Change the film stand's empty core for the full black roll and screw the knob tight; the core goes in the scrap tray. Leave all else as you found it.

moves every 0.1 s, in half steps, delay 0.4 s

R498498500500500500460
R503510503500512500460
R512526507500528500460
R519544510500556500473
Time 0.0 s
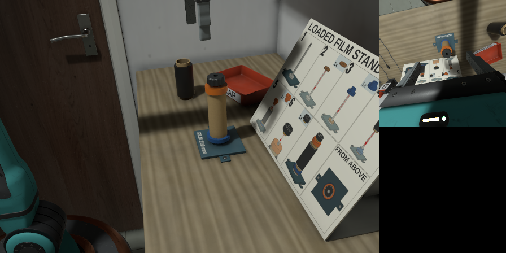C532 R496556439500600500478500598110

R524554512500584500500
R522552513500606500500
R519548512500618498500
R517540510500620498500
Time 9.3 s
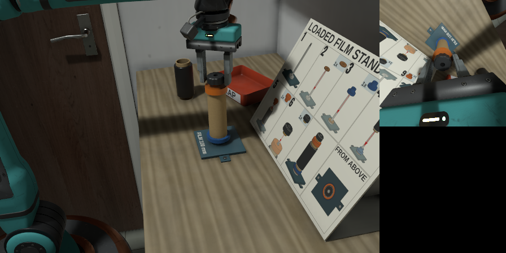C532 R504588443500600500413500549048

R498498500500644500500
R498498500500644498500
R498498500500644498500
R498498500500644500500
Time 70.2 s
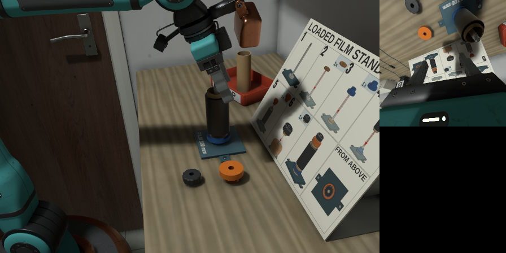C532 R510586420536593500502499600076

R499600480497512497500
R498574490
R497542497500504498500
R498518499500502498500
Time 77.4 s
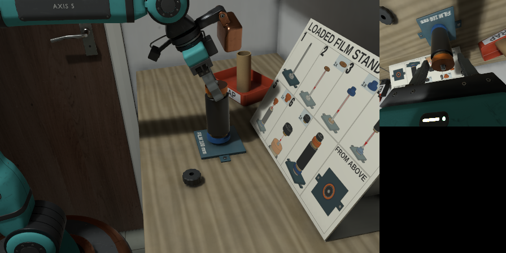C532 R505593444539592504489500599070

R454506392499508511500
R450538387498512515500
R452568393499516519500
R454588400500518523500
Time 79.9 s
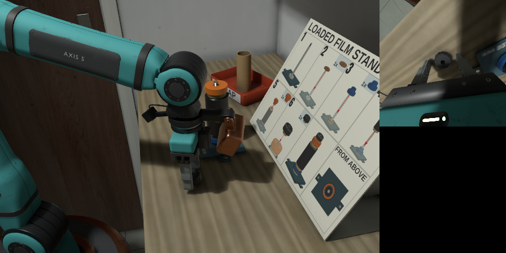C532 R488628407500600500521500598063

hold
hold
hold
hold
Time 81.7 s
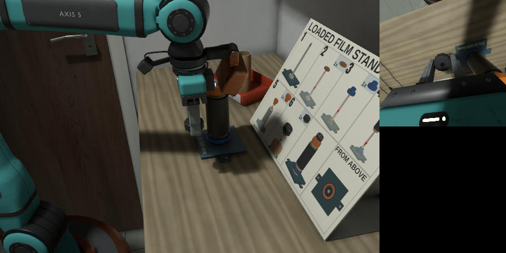C532 R492598416500600500484501599038

R541468595502462501500
R534494576502468500500
R522510554502476500500
R511516528
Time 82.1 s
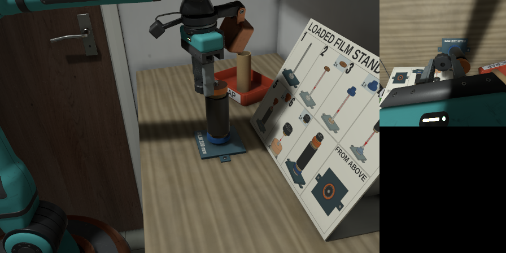C532 R498585431500600499459501591038

hold
R499502502500498500500
hold
hold
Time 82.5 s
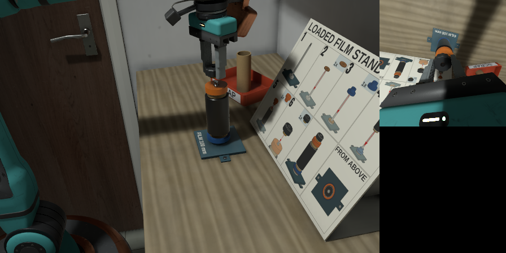C532 R504583443500600500444500583038

hold
R498502500
R498506500
R498508500
R498508499
R498508499
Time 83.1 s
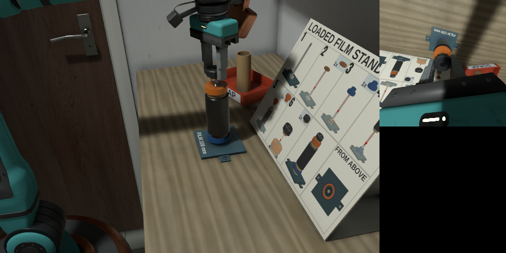C532 R504584443500600500443500582038

R498508499
R498508500
R498506500
R498504500
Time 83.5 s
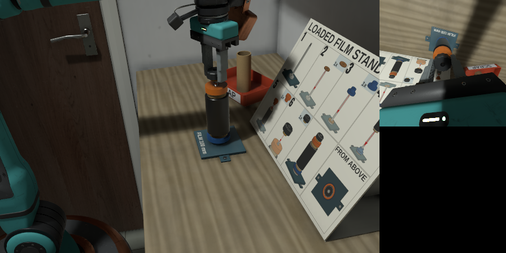C532 R504586444500600500443500582038

hold
hold
R498500500500542500500
R498500500500584500500
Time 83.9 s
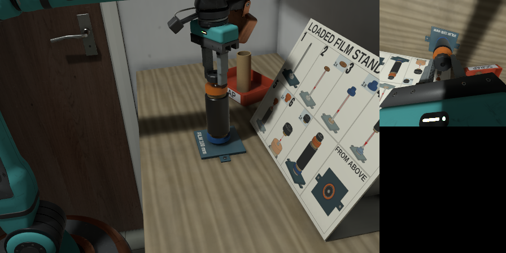C532 R504588443500600500443500582038

R498500500500618500500
R498500500500628498500
R498500500500630498500
R498500500500632500500
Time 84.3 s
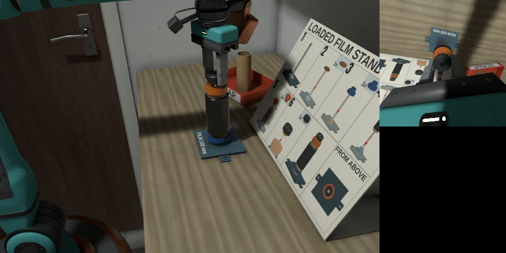C532 R504588443500600500451500587038

R498502500500632500500
R498502500500632500500
R498502500500632500500
R498502500500632500500
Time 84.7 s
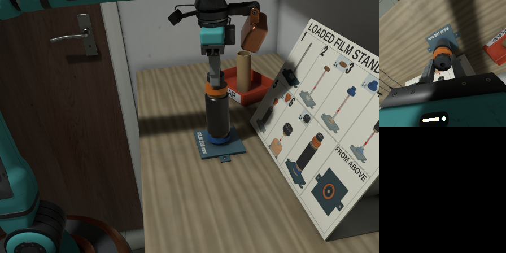C532 R504588443500600500521500598038

R498502500500632500500
R498502500500632500500
R498502500500632500500
R498502500500632500500
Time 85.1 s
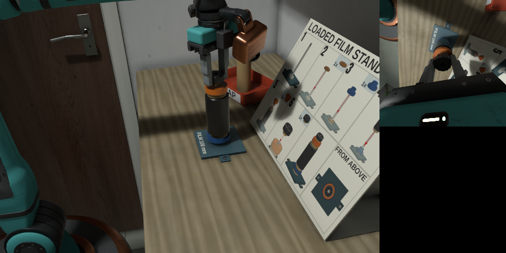C532 R504588443500600500582500557038

R498502500500632500500
R498502500500632500500
R498502500500632500500
R498502500500626500500
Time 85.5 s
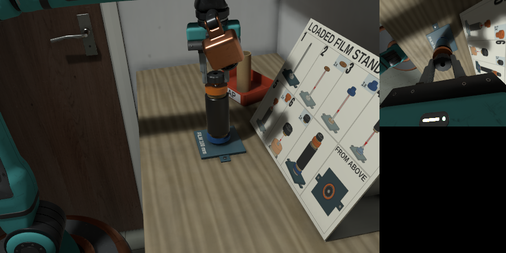C532 R504588443500600500599500486038

R498502500500590500500
R498500500500550500500
hold
hold
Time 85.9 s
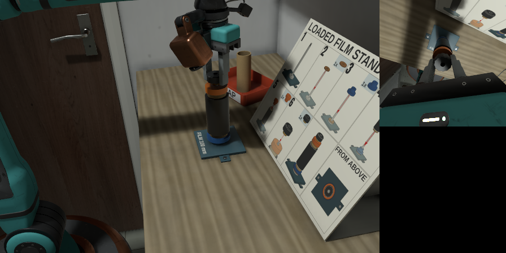C532 R504588443500600500563500422038

hold
hold
R498502500500500500510
hold
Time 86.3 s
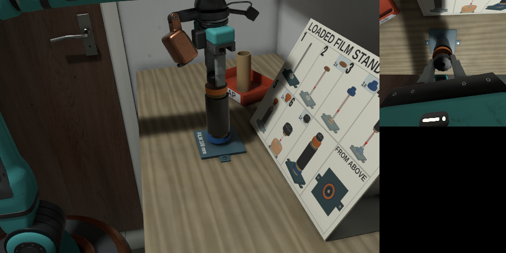C532 R504588443500600500537500407038

hold
R498498500
R498496500500476500500
R498496500500432500500
R498498500500390500500
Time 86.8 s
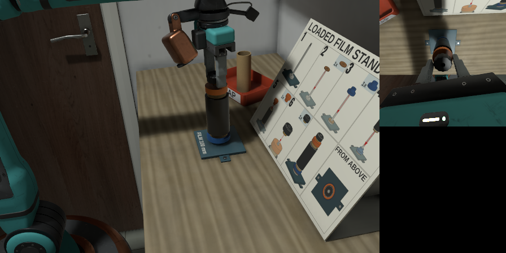C532 R505588443500600500537500407048

R498498500500366500500
R498498499500360500500
R498496499500358500500
R498496499500358500500
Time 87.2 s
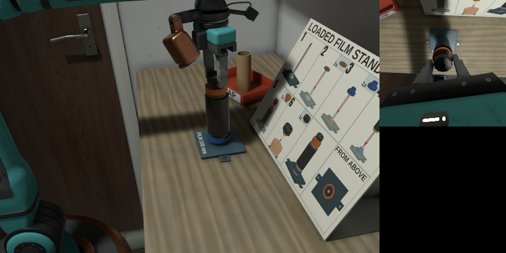C532 R505588444500600500548500412048

R498498500500356500500
R498498500500356498500
R498498500500356498500
R498496500500356498500
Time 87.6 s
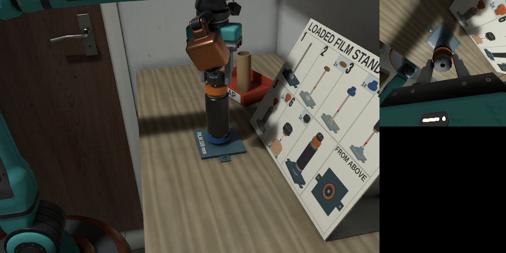C532 R505588444500600500596500471048

R498498500500358500500
R498498500500358500500
R498498499500358500500
R498496499500356500500
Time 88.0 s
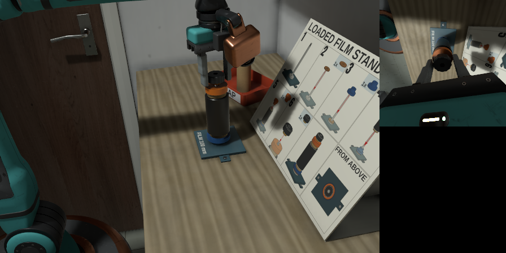C532 R505588444500600500586500551048

R498496499500356500500
R498498500500356500500
R498498500500358500500
R498498500500358500500
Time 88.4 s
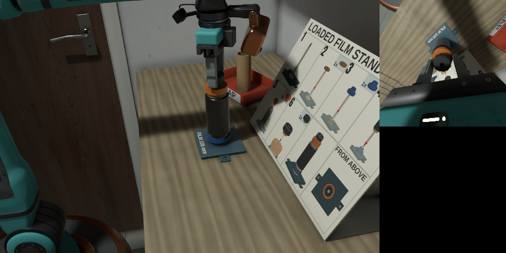C532 R505588444500600500522500598048

R498498499500358502500
R498498499500356502500
R498498499500356502500
R498496500500356500500
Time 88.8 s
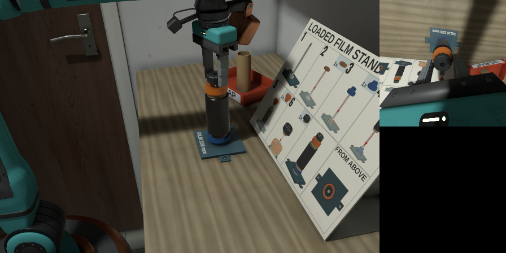C532 R505588444500600499443501582048

R498496500500358500500
R498498500500358500500
R498498500500356500500
R498498500500356500500
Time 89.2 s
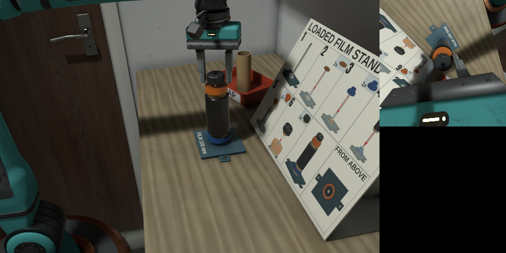C532 R505588443500600500401500514048

R498498500500356500500
R498498500500382500500
R498498499498426500500
hold
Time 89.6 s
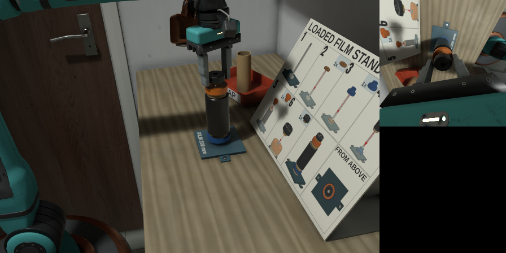C532 R505588444500600500422500437048

hold
R498498500500498500474
hold
hold
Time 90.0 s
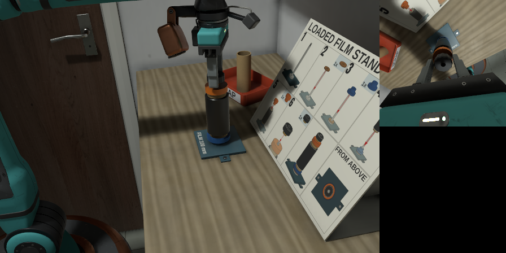C532 R505588444500600500481500402048

hold
hold
hold
R498498500500546500500
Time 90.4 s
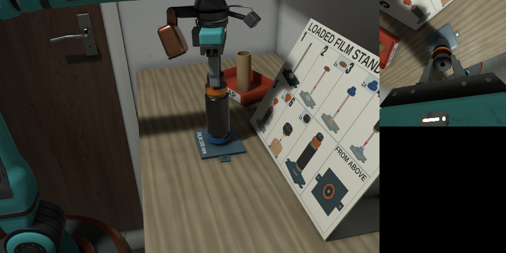C532 R504588443500600500485500401038

R498498500500592500500
R498498500500630500500
R498498500500640500500
R498498500500642500500
R498498500500642500500
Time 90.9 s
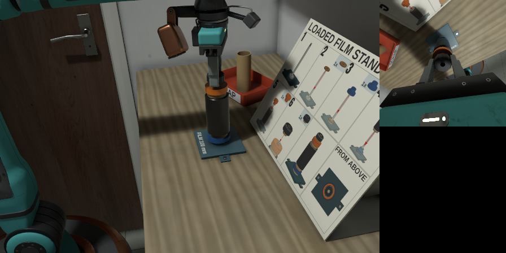C532 R504588443500600500474500403038

R498498500500644500500
R498498500500644500500
R498498500500644500500
R498498500500642498500
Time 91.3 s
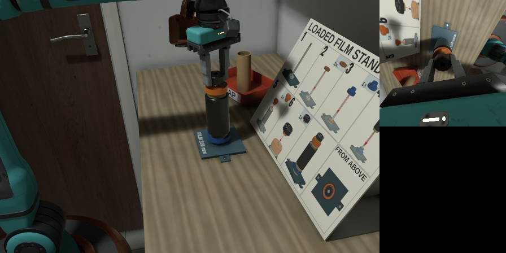C532 R504588443500600500413500451038

R498498500500642498500
R498498500500644498500
R498498500500644500500
R498498500500644500500
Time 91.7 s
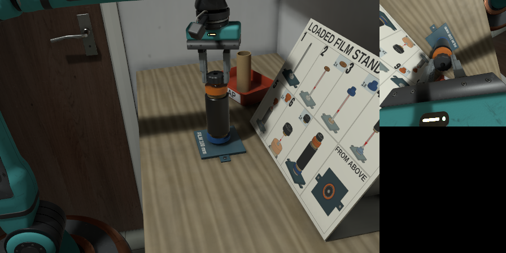C532 R504588443500600500405500530038

R498498500500642500500
R498498500500642498500
R498498500500644498500
R498498500500644500500
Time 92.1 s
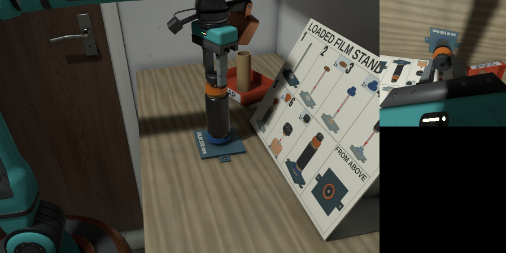C532 R504588443500600500457500590038

R498498500500644500500
R498498500500644500500
R498498500500644500500
R498498500500642500500
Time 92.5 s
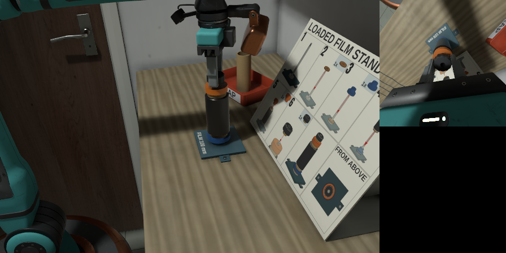C532 R504588443500600500537500593038

R498498500500642500500
R498498500500642500500
R498498500500644500500
R498498500500644500500
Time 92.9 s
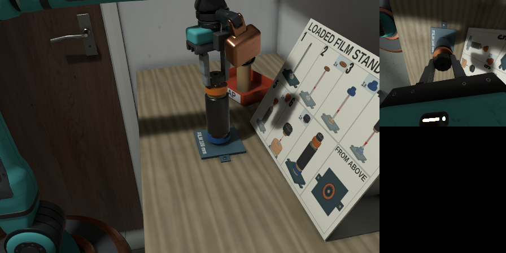C532 R504588443500600500593500536038

R498498500500644500500
R498498500500636500500
R498498500500598500500
hold
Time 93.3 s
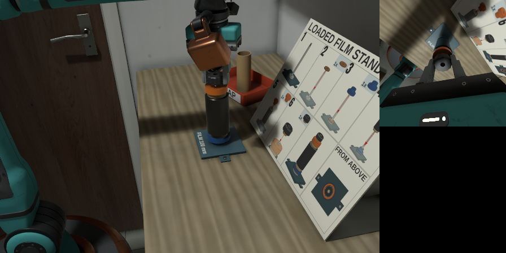C532 R504588443500600500590500456038

hold
R498498500500504500500
hold
hold
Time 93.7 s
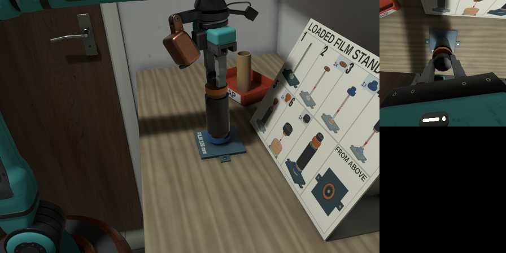C532 R504588443500600500540500408038

R498498500500500500510
hold
hold
hold
R498498500500476500500
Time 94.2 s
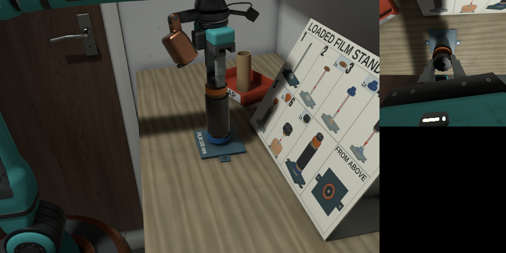C532 R504588443500600500537500407038

R498498500500432500500
R498498500500390500500
R498496500500366500500
R498496500500360500500
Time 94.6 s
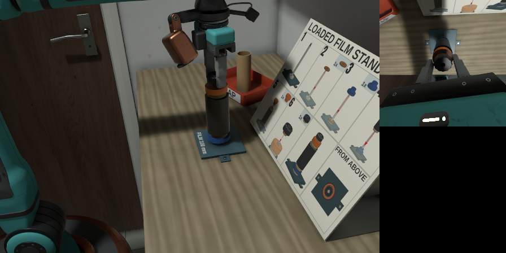C532 R504588444500600500537500407048

R498498500500358500500
R498498499500358500500
R498498499500356498500
R498498499500356498500
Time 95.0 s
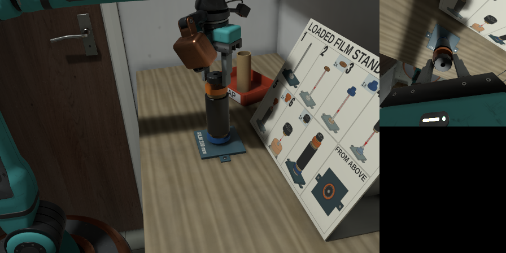C532 R505588444500600500583500444048

R498498500500356498500
R498498500500358500500
R498498500500358500500
R498498499500358500500
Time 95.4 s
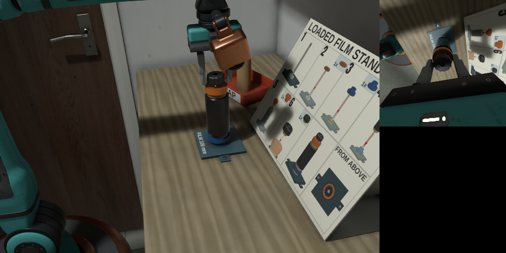C532 R505588444500600500598500522048

R498498499500356500500
R498498499500356500500
R498498500500356500500
R498498500500356500500
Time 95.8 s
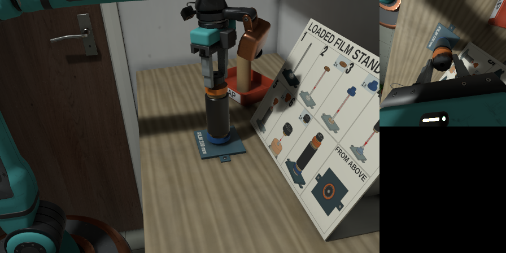C532 R505588444500600500551500586048

R498496500500358500500
R498496500500358500500
R498498500500358502500
R498498500500356502500
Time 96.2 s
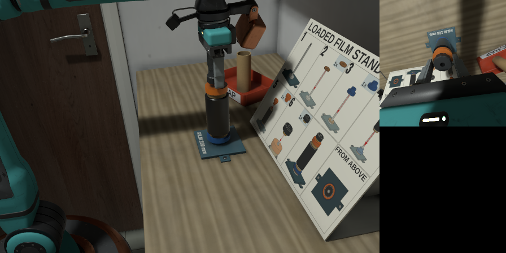C532 R505588444500600499471501596048

R498498499500356502500
R498498499500356500500
R498498499500358500500
R498498500500358500500
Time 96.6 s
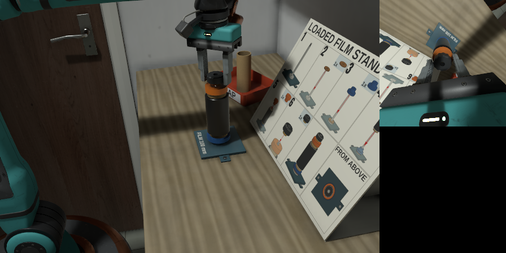C532 R505588444500600500410500544048

R498498500500358500500
R498498500500356500500
R498498500500356500500
R498498500500380500500
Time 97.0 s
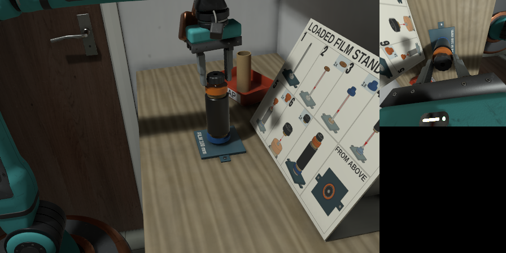C532 R504588444500600500407500464048

R498498500498426500500
hold
hold
R498498499500498500474
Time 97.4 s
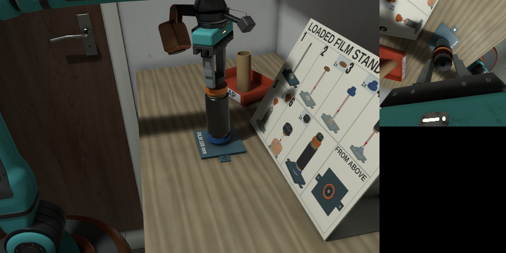C532 R504588444500600500463500407048

hold
hold
hold
hold
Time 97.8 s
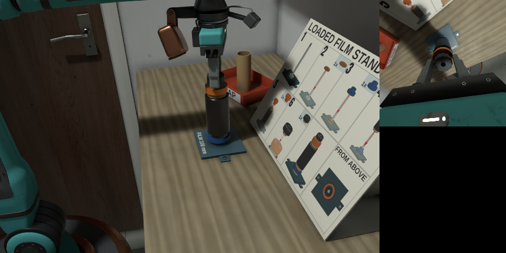C532 R504588444500600500485500401048

hold
R498498500500546500500
R498498500500592500500
R498498500500630500500
R498498500500640500500
R498498500500642500500
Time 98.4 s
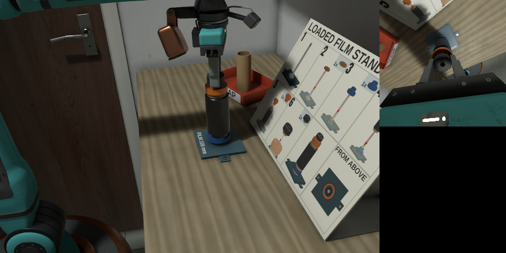C532 R504588443500600500485500401038

R498498500500642500500
R498498500500642500500
R498498500500644500500
R498498500500644500500
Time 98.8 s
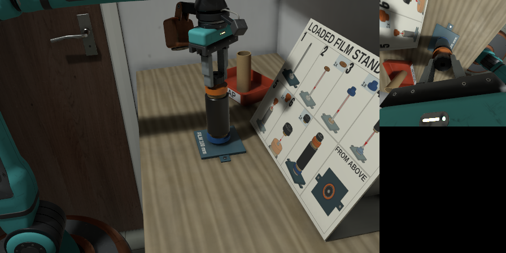C532 R504588443500600500425500434038

R498498500500644498500
R498498500500642498500
R498498500500642498500
R498498500500644498500
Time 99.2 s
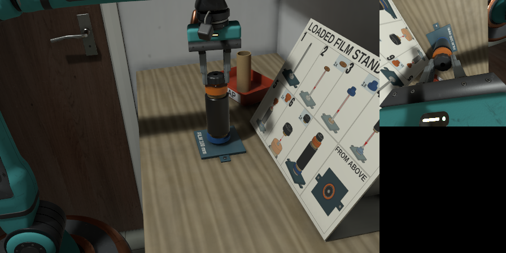C532 R504588443500600500401500510038

R498498500500644498500
R498498500500644500500
R498498500500644500500
R498498500500644500500
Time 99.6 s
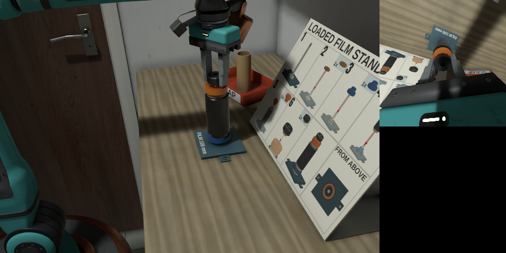C532 R504588443500600500439500580038

R498498500500642498500
R498498500500642500500
R498498500500642500500
R498498500500644500500
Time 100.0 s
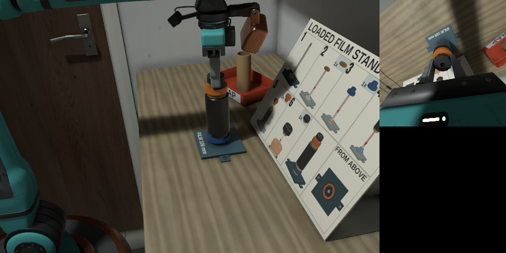C532 R504588443500600500518500598038

R498498500500644500500
R498498500500644500500
R498498500500644500500
R498498500500644500500
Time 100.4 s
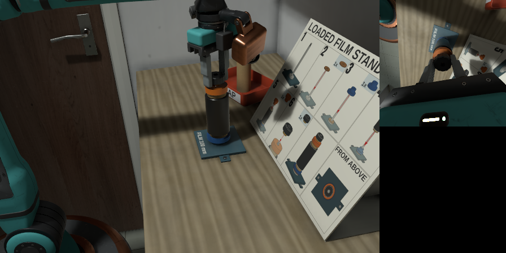C532 R504588443500600500584500554038

R498498500500644500500
R498498500500642500500
R498498500500636500500
R498498500500598500500
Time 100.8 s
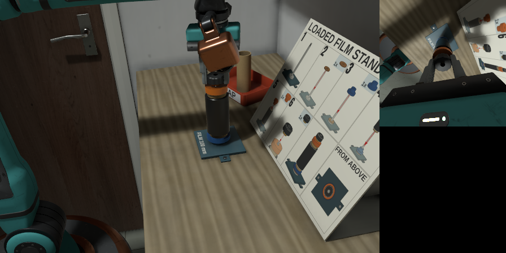C532 R504588443500600500597500475038

hold
hold
R498498500500504500500
hold
